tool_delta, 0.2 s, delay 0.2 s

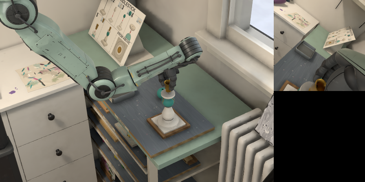R 74 1116 1465, 0 100 0, -46 0 89, 22, tips 18 35 149, 31 75 150, 8 77 150, -13 52 67. Camera 1356, -3 62 79, 100 5 0

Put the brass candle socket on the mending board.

R511525487500500527485t502515496i498493498m500492497r500500500
